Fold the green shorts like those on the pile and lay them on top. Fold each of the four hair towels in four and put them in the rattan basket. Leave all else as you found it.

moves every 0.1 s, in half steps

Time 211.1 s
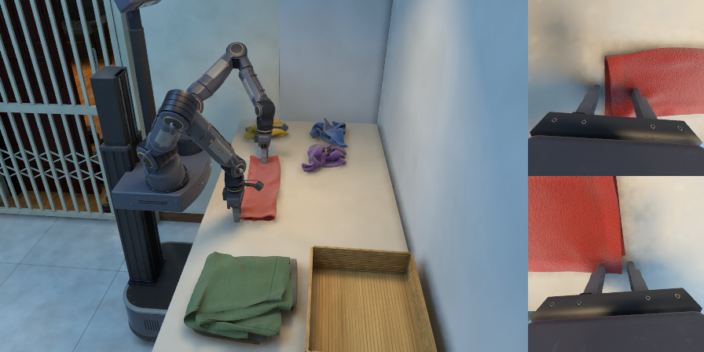C532 R473746575501600509490509401037e439624538 L498745679499599486490486401054e467646745

hold
R498504498500500500496 L500504500500500500493
hold
hold
hold
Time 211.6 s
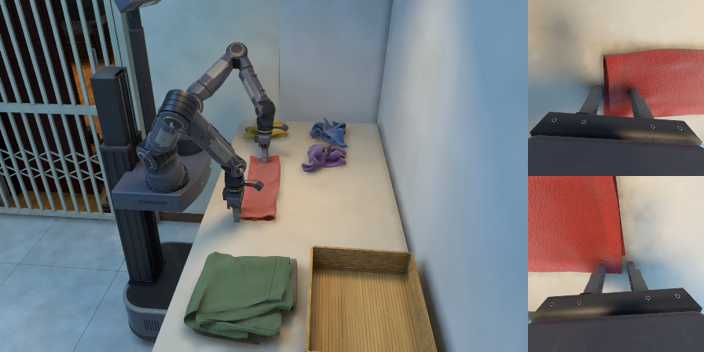C532 R473746575501600509490509401035e439624538 L498745679499599487490487401048e467646745

L498502500
hold
R498504504502500500494 L498502498498500500492
L497502494496500500500
R499502506504500500495 L497502492494500501493
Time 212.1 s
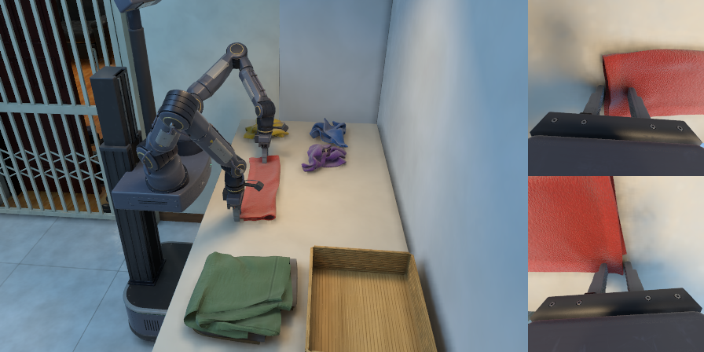C532 R474746575501600510490510401024e439624538 L498745678498599486490485402034e467646745

R499504508506500499500 L497502490492500501500
R499504506506500499494 L497502492492500501493
R499504508 L497502488490500499500
R499502508506500499496 L497502490490500499493
R499504510508500499500 L497502488488500501500
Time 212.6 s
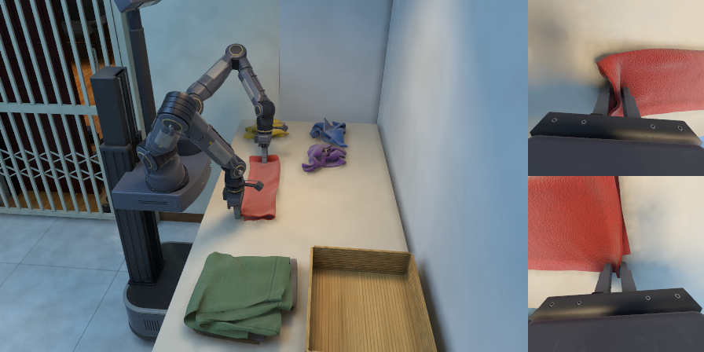C532 R474746577502599514491514401014e438625537 L498745676498598479490479403021e466648747

R499504506508500499496 L499502490488500501492
R499504506 L499504490490500501500
R499504508502500500495 L499504492494500501494
R499504508 L497504490
R499504506 L497504488498500500495
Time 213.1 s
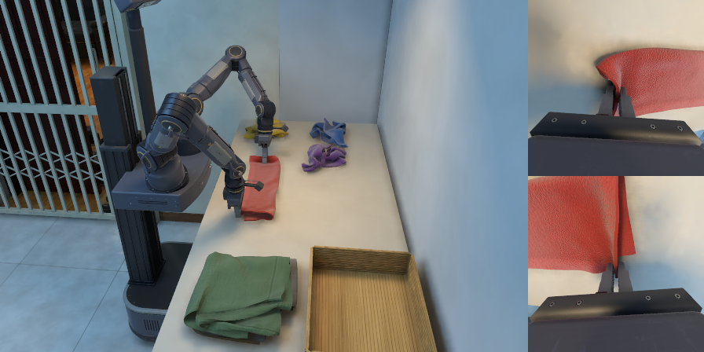C532 R474746578503599517491517402007e438626536 L498745674497596473490473404007e465650749

R499506506 L497506488498500500495
hold
L497506494
hold
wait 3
R500492500492500503500
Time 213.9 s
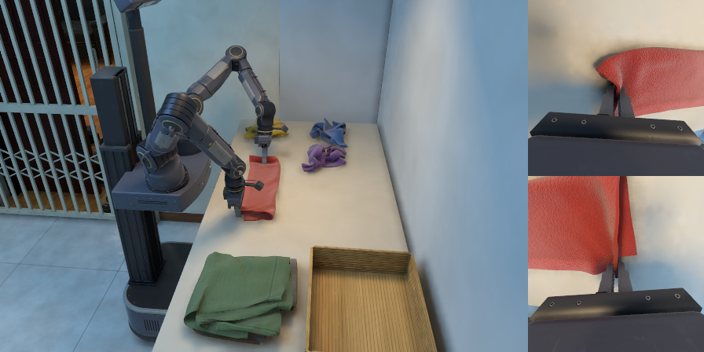C532 R474746579503599517491517402006e439626536 L498745674497596473490473404007e466650749

R504478498482500504500
R508468497476500503500
R508466497478500502500
R514478496496500500500
R522492496516500498500
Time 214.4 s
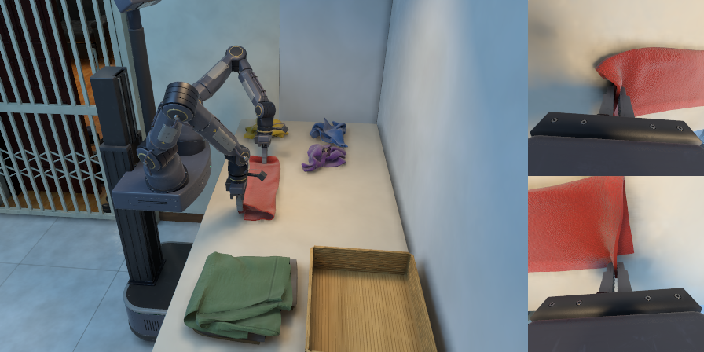C532 R476739579500600503490503401004e439621543 L498745674497596473490472404007e466650749

R525500493528500497500
R525500493530500497500
R518506496528500497500
R510512497526500497500
R506516497524500497500
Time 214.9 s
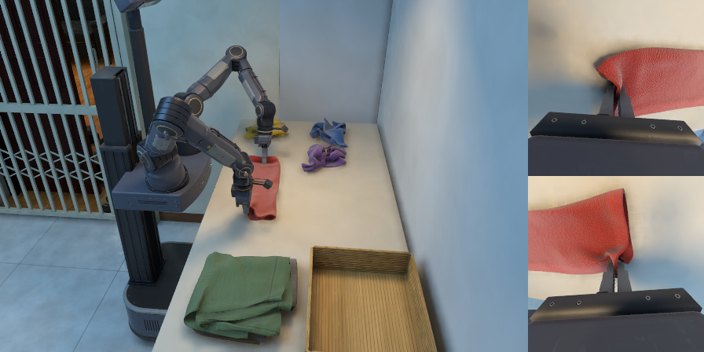C532 R482741578503596527491527404004e435628532 L498745673497596473490473404007e466650749

R504516498524502497500
R502510500
R500502500506500497500
hold
hold
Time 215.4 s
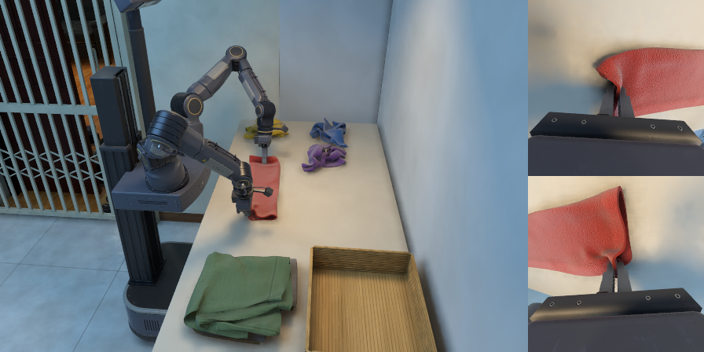C532 R483743577505593537491538408004e432634526 L498745673497596472490472404007e466650749

hold
R498500500500500500521
hold
hold
hold
hold
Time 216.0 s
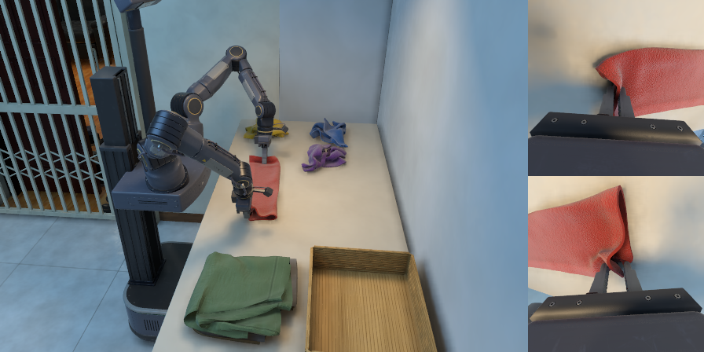C532 R482743577505593537491538408025e432634526 L498745673497596472490472404007e466650749

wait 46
R500498498
hold
R498498498
R498494496498500500500
R497480492496500500500e489488505
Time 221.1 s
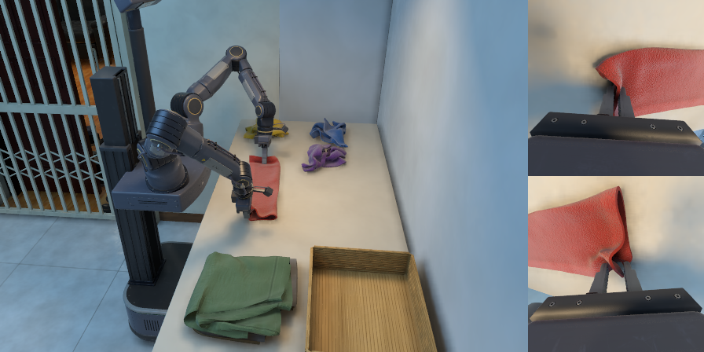C532 R482742576504593537491537408025e432633526 L498745673497596473490472404007e466650749

R498466486492500501500e481476512
R496458484490500501500
R496456480490500501509
R496452462
R496450442496500500518
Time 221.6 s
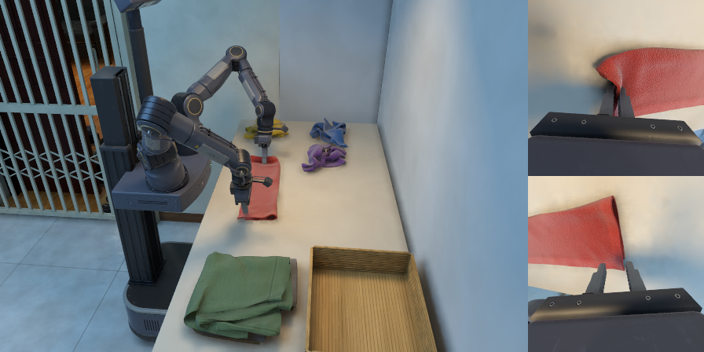C532 R482731569504595530490530405041e425625530 L498745673497596472490472404007e466650749

R494448430
R496446430498500500509
R496446430496500500500
R495448432496500500509
R495448432e471486511
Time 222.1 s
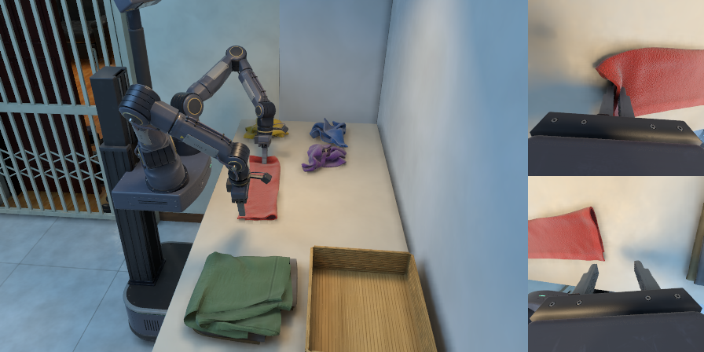C532 R481717551504596528490528404062e414619534 L498745673497596472490472404007e466650749

R494446430498500500508e475490509
R494444430496500500500
R495450438
R496472464
R498490484
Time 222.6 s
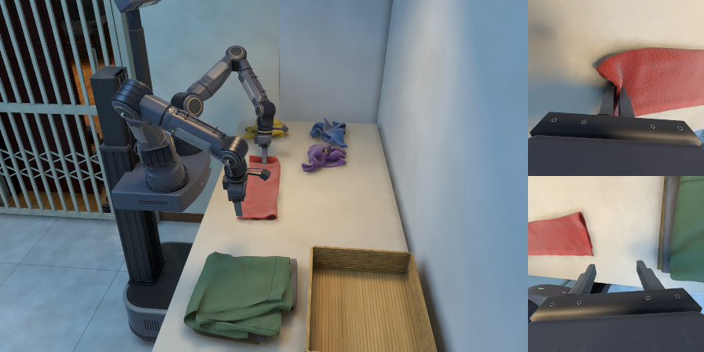C532 R480706537503596526490526404070e409616537 L498745673497596473490472404007e466650749

hold
hold
R498500502
hold
R499494490 L498490496504500500500
R499486472504500500503 L497464494508500499500
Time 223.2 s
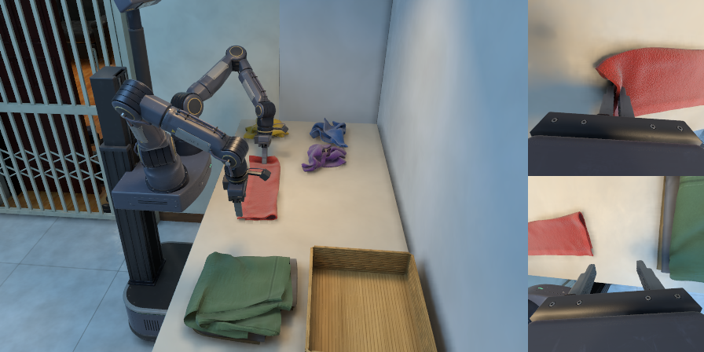C532 R480706537503597526490526404070e409616537 L497745673497596473490473404007e466649748

R497482458508500499500 L497444488512500499500e496460480
R497480454510500499504 L498434484514500498500
R499480456508500499500 L498436478512500499500
R499480458508500499500 L497438472512500499500
R499480458508500499500 L496442466512498499500
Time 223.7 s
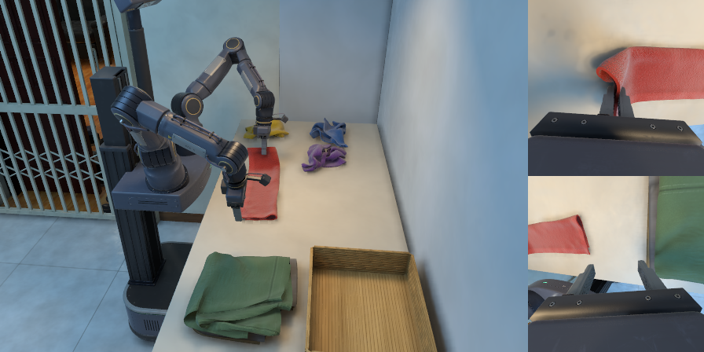C532 R480701526504594533491533406074e409620533 L497730668498599484490484402007e465638741

R499480458508500499500 L496444462514498498500
R499480458508500499500 L495446456514500498500e521476453
R499480458508500499503 L497448450512500499500
R498486468 L496464462510500501500
R498492486 L498482482
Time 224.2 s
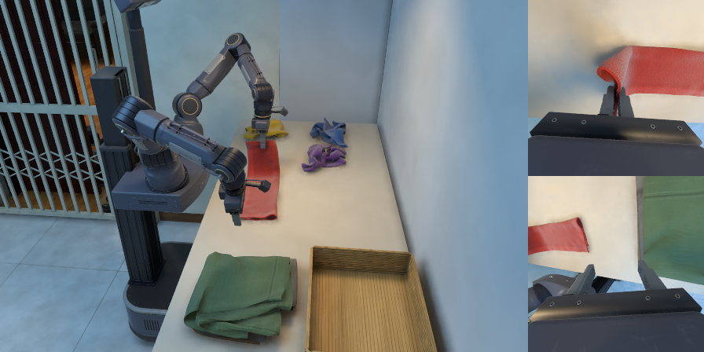C532 R481697515505592539491540409074e410624528 L497717657499600495491495401007e470632729

hold
hold
R498498502500500500500
hold
hold
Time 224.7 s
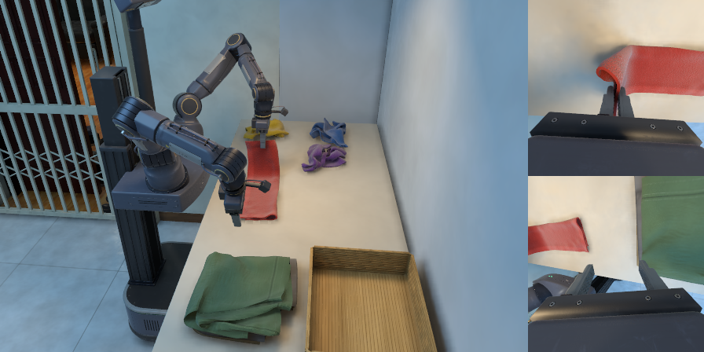C532 R481696514504592539491540409077e410625527 L496717657499600495491495401007e470631728

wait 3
L498500504
hold
hold
R500498502
hold
R498496498 L498496496
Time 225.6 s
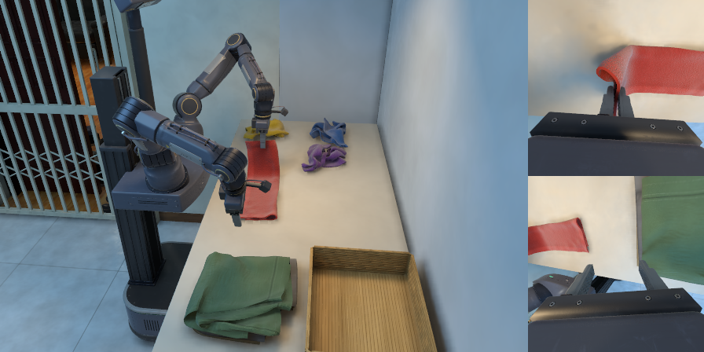C532 R481696515504592539491540409077e411625527 L497717657499600495491495401007e470632728

R498490484504500500500 L497482474506498499500
R498484468506500499500e508526477 L495468450512498499500
R499480456508500499500 L495462434514500498500
R497480456508500499503 L495466432514500498500
R500478460508500499500 L495474432512500499500e536504424
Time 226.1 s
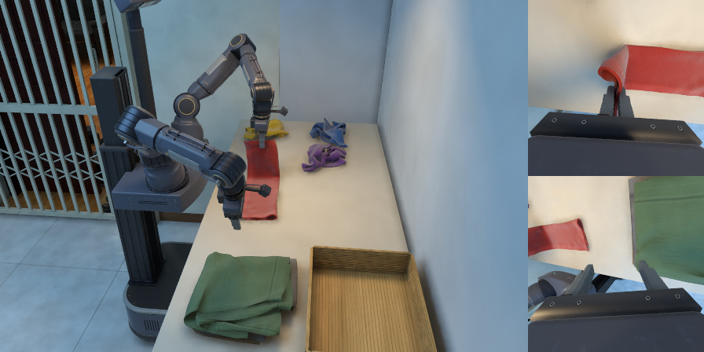C532 R481692506505590544491544411077e412630523 L496710645500600504492504400007e476629715

R500478460508500499500 L494478430512500499500e535508420
R499478458508500499500 L494484430514498498500e531510414
R500480462506500499500 L494488426514498498500e526512407
R500490478504500500500 L494494426512500499500e522516407
L494498428512500499500e516518406
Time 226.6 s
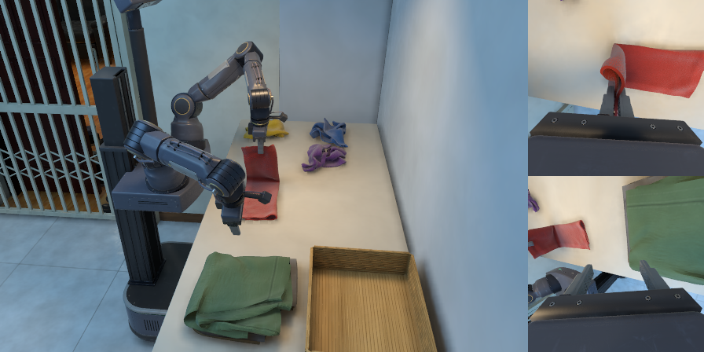C532 R481688496505587550491550414080e418638518 L495706625500599515492515401007e483632693

L494504428514500498500e512520404
L494510430514498498500e508524405
R498496502 L495514432512498499500e504528405
L495520434512500499500e498534408
L495526438512500497500e494536410
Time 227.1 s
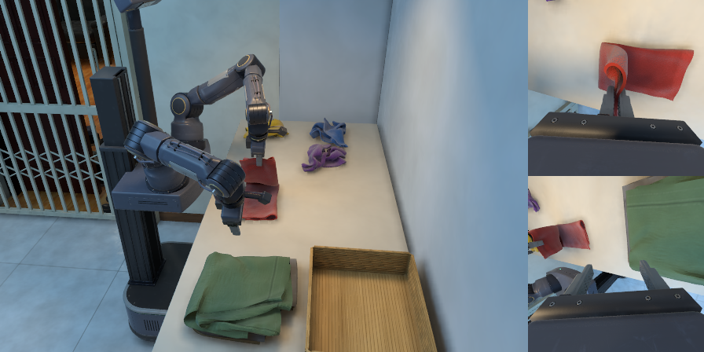C532 R481688496505587550491550414080e418638518 L494709607501596527493527404007e485639668

L495530438514500496500
L496534442514500498500
L496540446512500499500
L497544454512500499500
L497546458512498499500
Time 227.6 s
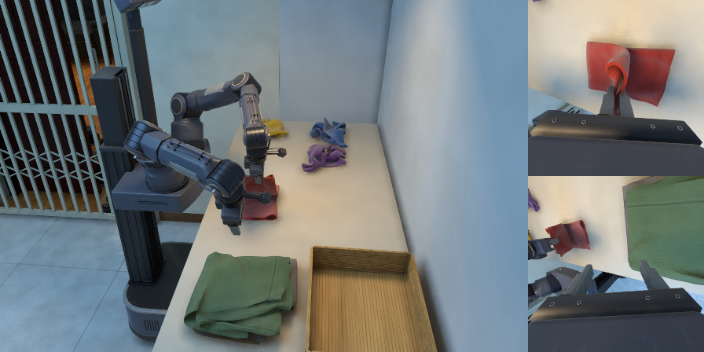C532 R481688496505587550491550414080e418637519 L493719592502593538494538408007e480650646

L496548464512498499500
L496554468512500499500
L495556476514500498500
L496558482514500498500
L497558490512500497500
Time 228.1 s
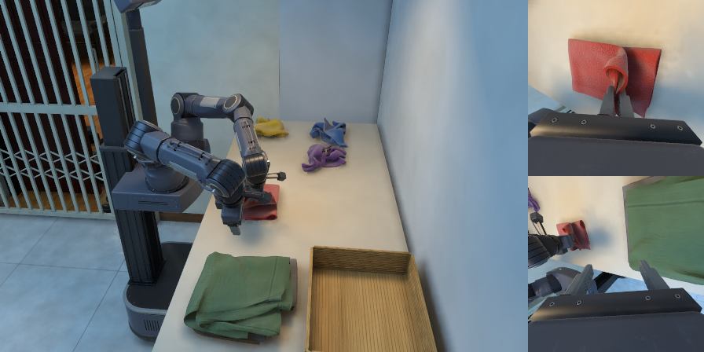C532 R481688496506587550491550414080e418637519 L492733584502587549495549413007e473664630

L499554494510500497500
L500532498
L498512500502500500500
hold
hold
hold
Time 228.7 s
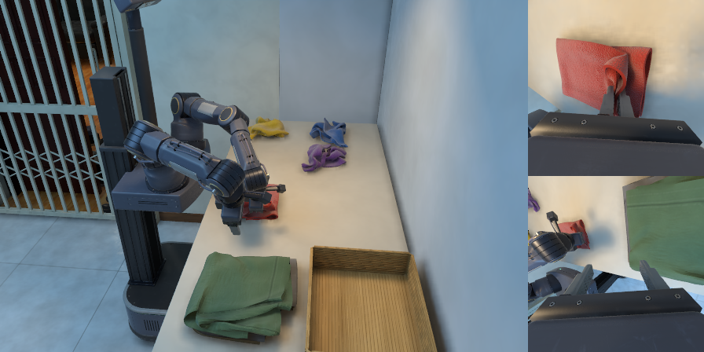C532 R481688496505587550491550414080e418637519 L492741582503585552496553415007e470672625

L494498505
L492500505500500500514
Le502508498
hold
hold
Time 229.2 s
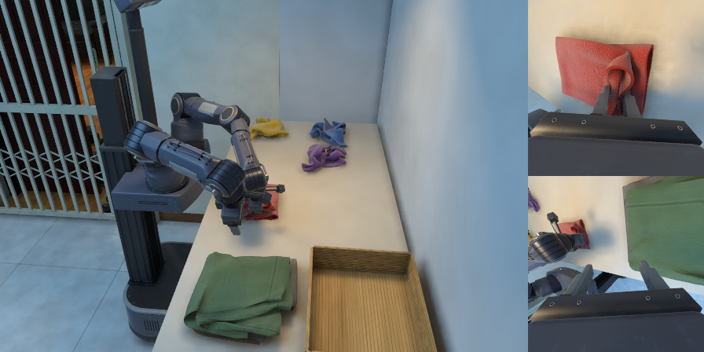C532 R481688496505587550491550414080e418637519 L492741583503585552496553415021e470672626

L498498502
L498498500
L498498498
L498498498
L497498494
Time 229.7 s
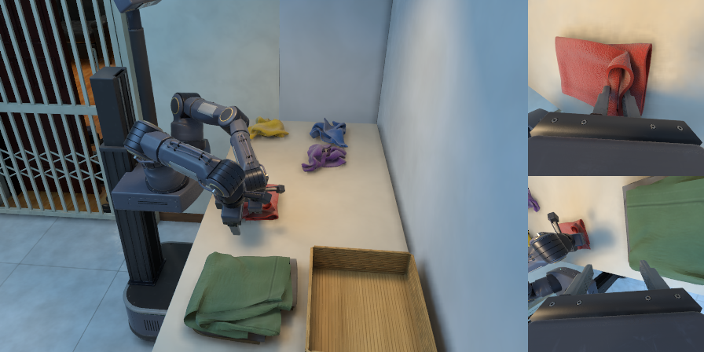C532 R481688496505587550491550414080e418637519 L492741582503585553496553415021e470672625

L494498483490500499500
L493498469478500500500
L492496461472500501500
L491498459472500501497
L491498459472500501509
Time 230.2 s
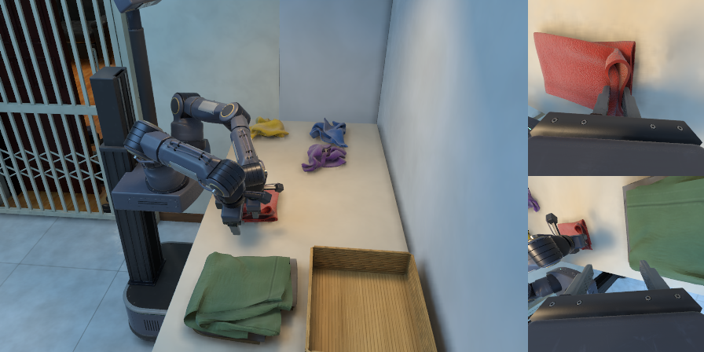C532 R481688496505587550491550414080e418637519 L490741573502593535495536407020e471669627

L492494463474500501500
L493474475478500500500
L497454488482500502500e519472526
L498444496486500502500
L498442502488500501514
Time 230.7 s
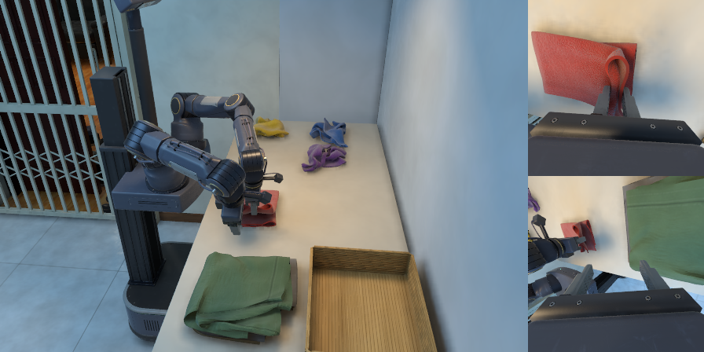C532 R481688496505587550491550414080e418637519 L489732568501598519495519402026e475663632

L501444530490500501500
L507448564490500501515
L509452582490500501500
L509448585490500501515e538448604
L509450585490500501500e529454601
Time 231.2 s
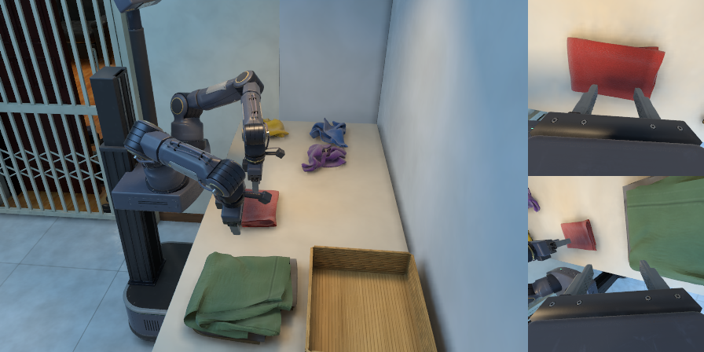C532 R481688496505587550491550414080e418637518 L491719584501599510495510401062e483648653

L509450585490500501514e519456601
L509450583490500501500e511458599
L507450584492500501514e503462596
L509450583492500501500e497464597
L509456578492500501500e492468587
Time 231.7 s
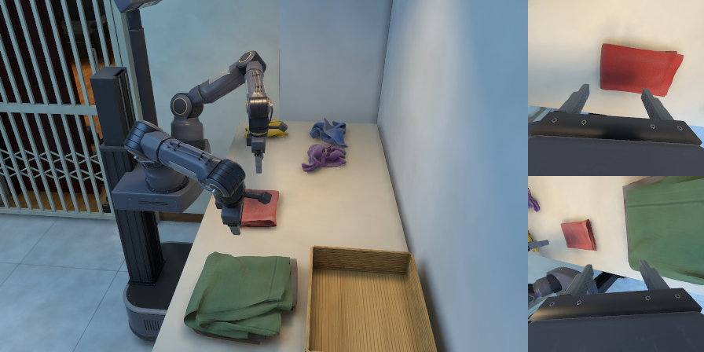C532 R481688496505587550491550414080e418638518 L494707605500600501495501400090e486637679

L503470550e492482555
L500488520
L498498502
hold
R499500510 L499498506500498500497
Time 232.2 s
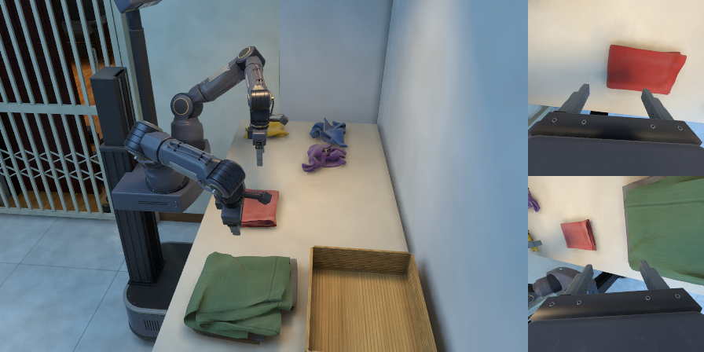C532 R481688496505587550491550414080e418638518 L495704609500600500495500400090e485634686

R503512542492500501500 L502490534500492500500
R506526576486500502497 L507482564500488500500
R507532600482500502500 L509476582498484500500
R509532600482500502500 L507478582500484500495e475478569
R509532596484500502500 L507478578500484500500e473482565
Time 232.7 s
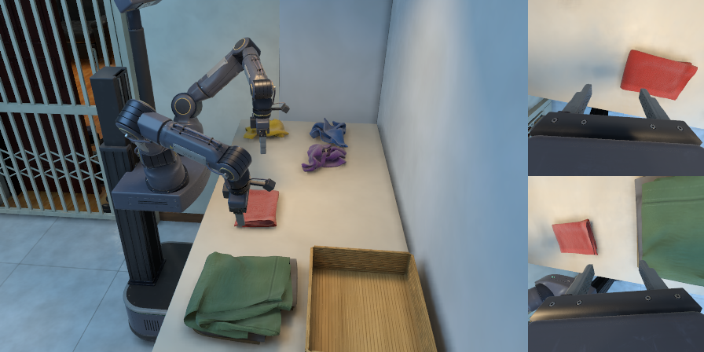C532 R484696517504592538490538408077e412626526 L497700626500600500507500400082e480629700

R509534596484500500500 L509476578500484500500e469480564
R509532596482500500500 L509476580500484500500e462480560
R509532598482500502497 L507476582502484500495e458478559
R511532597484500502500 L507478580500484500500e456480553
R511534597484500502500 L509476580500482500497e451480552
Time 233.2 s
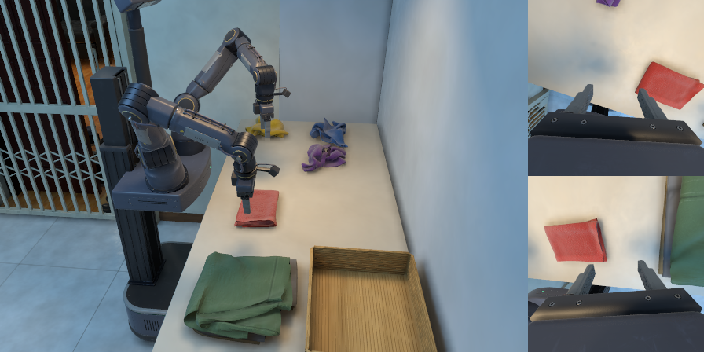C532 R487705541502597524490524403074e413618535 L499694646500600499521499402073e470624716

R509532596482500500500 L509478578500484500500e451482546
R509532598482500500500 L509478580502484500500e448482542
R509532598484500502500 L507478580500484500500e446482538
R511532595484500502496 L507478580500484500495e445482532
R511532595484500502500 L509476580500484500500e447482528
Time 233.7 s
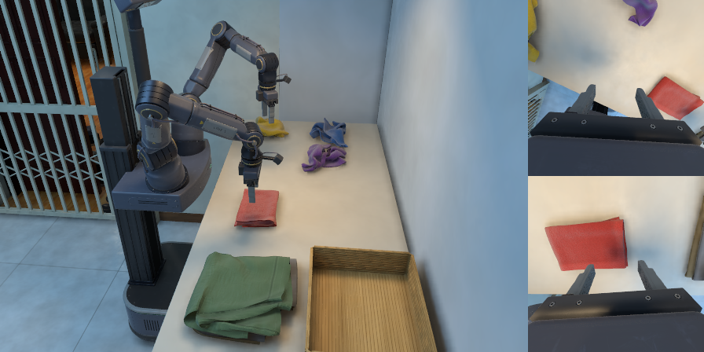C532 R490714566501600508490508401074e423617539 L502688667500600499535499406069e455619727

R511532595482500502495 L509476578500484500497e448484522
R511532595482500502500 L509478578500484500500e449484516
R509532598482500500500 L509478580502482500497e451484511
R509532596484500500500 L507476580502482500500e454486507
R509532596484500502500 L507476578500484500500
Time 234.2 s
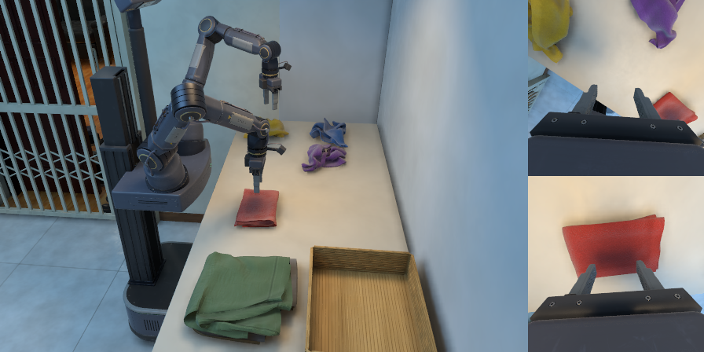C532 R493723591499600492490492401069e445622546 L505682687500600500549500413063e442614731

R511532595484500502500 L507476580500484500500
R510532591484502500497e591536573 L506480574500486500500
R505544568 L503486546502490500500
R502554540496500500500 L500494516502496500497
R502558522
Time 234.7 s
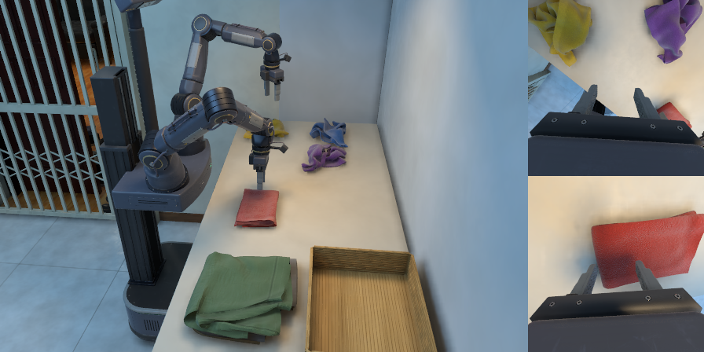C532 R495734608498598482490482402066e465631561 L506679699500600500556500417063e435612731

R500556520 L498498498500500500500
R499544512
R498530504
R498524500
R498520500
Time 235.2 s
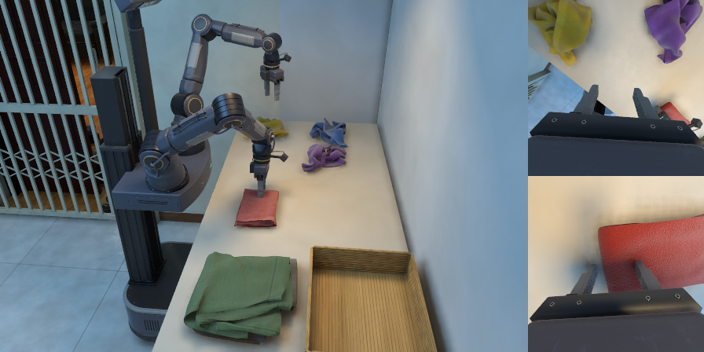C532 R495744611498598483490482402066e472637565 L506679699500600500557500418060e435612731

R498514500
hold
R498506498
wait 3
L498498496
hold
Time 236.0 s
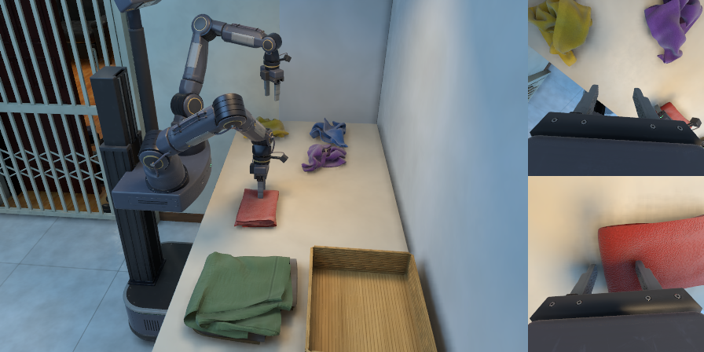C532 R495745611498598483490483402065e472637565 L506679699500600500557500417060e435612731

L498498496
hold
hold
hold
R498506498500500500494
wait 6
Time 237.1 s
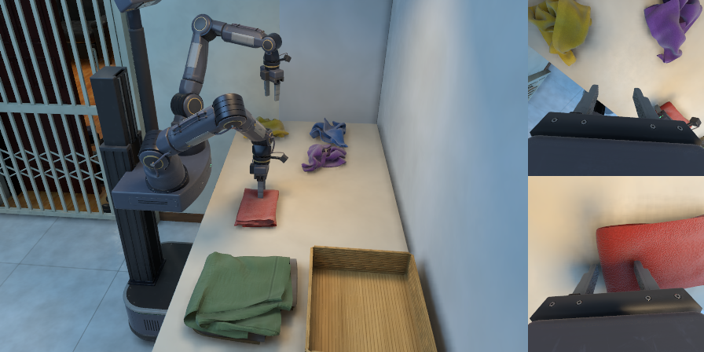C532 R495745611498598483490483402060e472637565 L506679699500600500556500417060e435612731

hold
R498504498500500500493
R497504494498500500500
R497504492498500500492
R497504490496500500500
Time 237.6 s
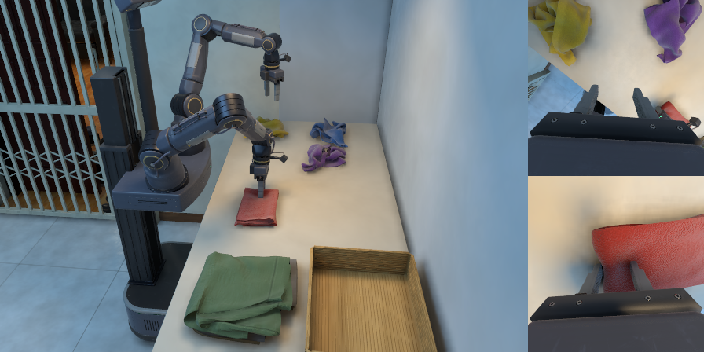C532 R495745610498598481490481402046e472637566 L506679699500600500556500417060e435612731

R497504492496500500493
R497504490494500501500
R497504490494500501492
R497504488492500501500
R497504488490500501492e509510509
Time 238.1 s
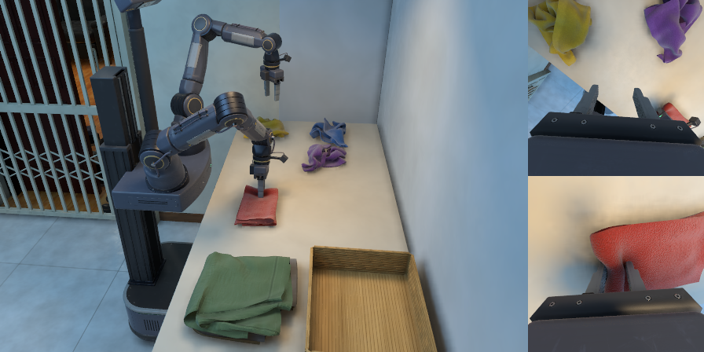C532 R495745608498597475490475404033e473637568 L506679699500600500556500417060e435612731

R497504488490500501500
R497506490492500501492
R497508488
R497508490498500500490
R496508486500500500490
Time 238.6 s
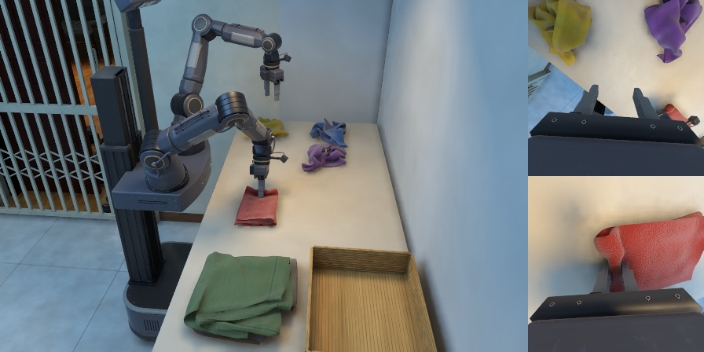C532 R495744606497595469491469406018e474637570 L506679699500600500556500417060e435612731

R496510486502500500491
R494510487
R495512489500502502492
R495512489500502502492
R495512490500500502492
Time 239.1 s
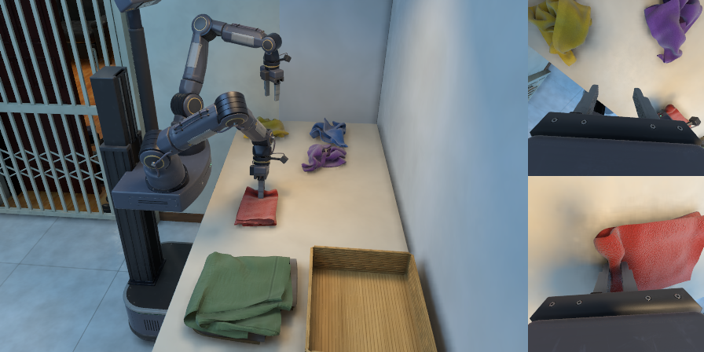C532 R495744605497595469490469405017e474637569 L506679699500600500557500417060e435612731

hold
hold
hold
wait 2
R495496489506500499500
R494480487510500499500
